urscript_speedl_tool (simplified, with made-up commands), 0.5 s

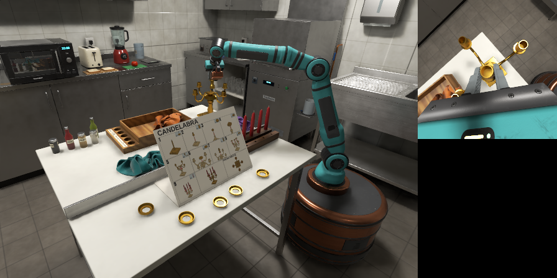R 29 389 1569, -11 86 50, 98 0 21, 28. Base. Camera 663, 1 47 88, 100 -2 0

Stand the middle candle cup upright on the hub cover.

speedl(in_tool([-0.001, -0.013, 0.003, 0.69, 0.35, -0.87]), a=5)
rq_move(255)
set_base([0.000, 0.000, 0.000])
